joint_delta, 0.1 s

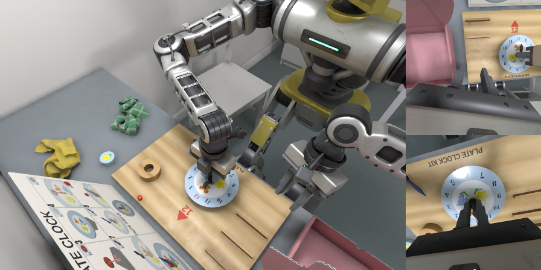R joints 74 23 -87 96 -105 88 -111, 426 -50 774, 0 0 -100, -7 100 0, 14. L joints 80 49 -77 130 -108 91 65, 390 144 880, 30 -7 -95, -23 -97 0, 35. Torso joints 318. Base. Camera 693 193 1387, -44 -46 -77, -72 70 -1

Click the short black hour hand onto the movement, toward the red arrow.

R498502499502498498500486 L500500500500500500500500 B500500500
